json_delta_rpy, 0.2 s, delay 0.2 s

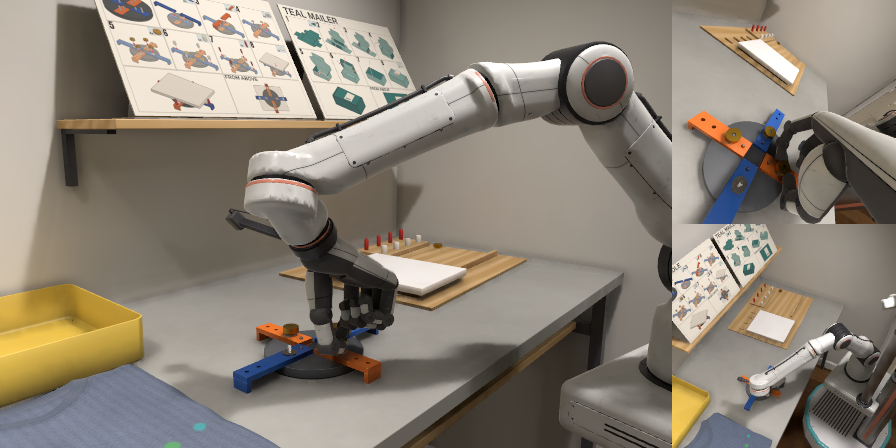R 367 462 28, 0 0 -100, 22 -97 0, 2, tips 10 49 155, 39 81 156, 9 63 97, -14 59 87, -31 58 78. Base. Camera -263 913 358, 81 -56 -18, -57 -82 0

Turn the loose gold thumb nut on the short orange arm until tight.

{"arm": {"grip": 0.00, "thumb": {"thumb_x": 2.8, "thumb_y": -2.3, "thumb_z": -0.6}, "index": {"index_x": -3.0, "index_y": 1.5, "index_z": -0.5}}}
